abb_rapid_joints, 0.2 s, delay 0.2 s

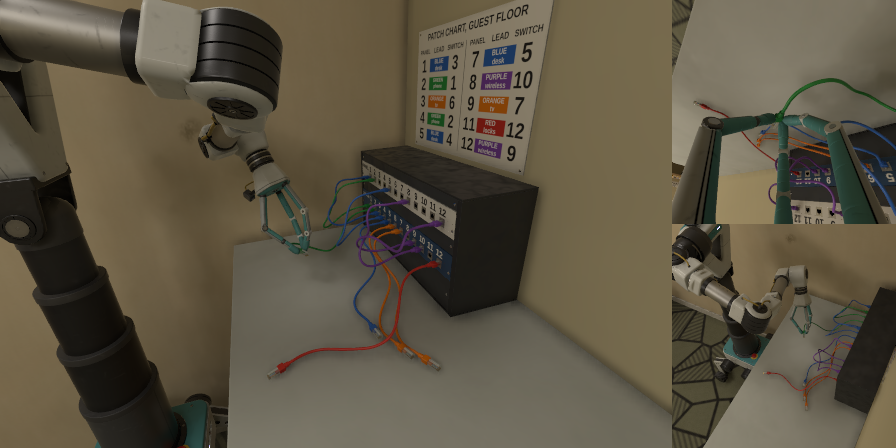R joints 79 11 -114 112 59 -102 89, 482 -26 926, 30 -43 -85, 92 35 15, 6, tips 0 -20 198, 7 0 201, -1 -1 199. Torso joints 488. Base. Camera 395 -685 1262, 22 89 -40, 96 -27 -6
MoveAbsJ [78.8,11.1,-113.6,111.6,59.3,-101.6,88.6], vmax, fine, tool0;
g_MoveTo 6.0;
Set_thumb [0.0,-20.4,198.0];
Set_index [6.7,0.1,200.9];
Set_middle [-0.6,-0.9,198.5];
Set_torso [488.1];
Set_base [0.0,0.0,0.0];

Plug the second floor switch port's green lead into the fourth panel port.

MoveAbsJ [76.3,11.3,-111.3,102.6,67.0,-101.7,98.8], vmax, fine, tool0;
g_MoveTo 18.9;
Set_thumb [0.0,-9.3,195.1];
Set_index [-17.0,-9.7,190.2];
Set_middle [16.3,-9.5,189.7];
Set_base [0.1,0.0,0.0];
